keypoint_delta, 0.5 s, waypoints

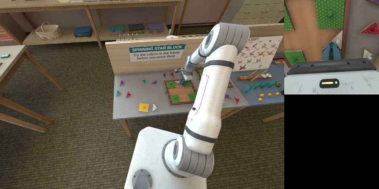R 333 708 566, 0 100 0, -16 0 99, 9. Base. Camera 736, 0 84 54, 100 0 0

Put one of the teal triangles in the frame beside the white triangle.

R500500500502501488498501513 B500500500
